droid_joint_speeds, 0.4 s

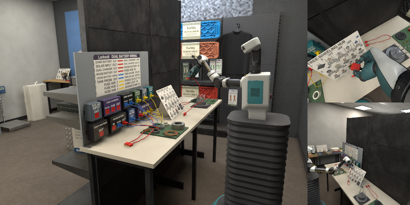R joints 80 31 59 30 -106 52, 628 -450 1209, 23 64 -73, 66 -66 -36, 10, tips 16 28 124, 15 62 125, 7 45 63, -10 43 56, -22 42 51. Torso joints 334. Base. Camera -81 1672 1453, 45 -87 -21, -89 -46 -2

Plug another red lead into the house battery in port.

[0.55, -0.30, -0.29, -0.99, 0.05, 0.50, 1.00, 0.000, 0.000, 0.000, 0.000, 0.000, 0.000, 0.000, 0.000, 0.000, 0.000, 0.000, 0.000, 0.000, 0.000, 0.000, 0.000, 0.000, 0.000, 0.000]
